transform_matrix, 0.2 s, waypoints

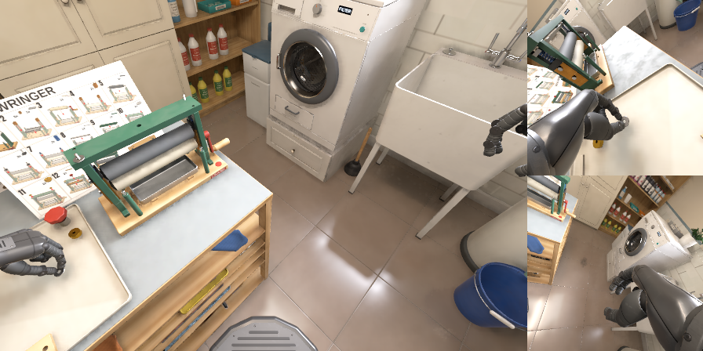R 334 -397 1162, 0 0 -100, 94 34 0, 33, tips 15 23 125, 24 70 126, 6 71 126, -10 40 66, -21 39 60. L 253 480 890, 0 0 -100, -76 65 0, 0, tips 20 -42 125, 22 -59 125, 6 -44 74, -10 -40 67, -22 -39 60. Base. Head 0 50. Camera 69 0 1439, 64 0 -77, 0 -100 0
right matrix: -0.343 0.939 0.000 0.334 0.939 0.343 0.001 -0.397 0.001 0.000 -1.000 1.162; gripper: 0.033; thumb: 0.015 0.023 0.125; index: 0.024 0.070 0.126; middle: 0.006 0.071 0.126; ring: -0.010 0.040 0.066; little: -0.021 0.039 0.060
left matrix: -0.654 -0.757 0.000 0.253 -0.757 0.654 0.000 0.480 0.000 0.000 -1.000 0.890; gripper: 0.000; thumb: 0.020 -0.042 0.125; index: 0.022 -0.059 0.125; middle: 0.006 -0.044 0.074; ring: -0.010 -0.040 0.067; little: -0.022 -0.039 0.060
base: 0.000 0.000 0.000
head: -0.001 0.873

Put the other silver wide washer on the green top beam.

right little: -0.021 0.039 0.059
left matrix: -0.654 -0.757 0.000 0.253 -0.757 0.654 0.000 0.481 0.000 0.000 -1.000 0.878; thumb: 0.021 -0.044 0.124; index: 0.022 -0.056 0.124; middle: 0.007 -0.044 0.073; little: -0.021 -0.039 0.059
